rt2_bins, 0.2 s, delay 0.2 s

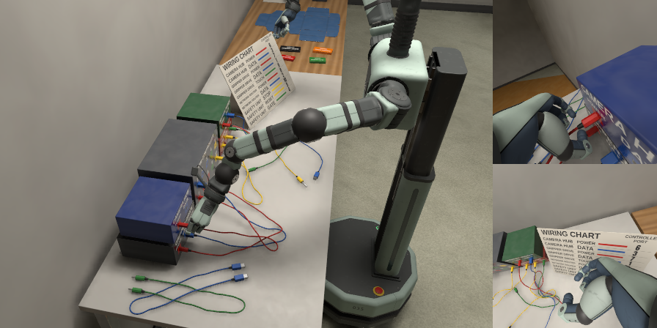R 479 -308 1156, -11 84 -53, 65 -34 -68, 15, tips 14 20 91, 14 59 91, 5 36 62, -8 34 56. L 601 557 920, 49 1 -87, 2 -100 0, 15, tips 14 -19 91, 14 -57 91, 6 -36 60, -8 -34 53. Base. Camera 240 1323 1867, 18 -74 -65, -97 -22 -1

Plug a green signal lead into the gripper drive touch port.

0 128 128 128 128 128 128 208 128 128 128 128 128 128 128 128 128 128 128 128 123 128 135 128 128 128 210 128 128 128 128 128 128 128 128 128 128 128 128 128 128 128
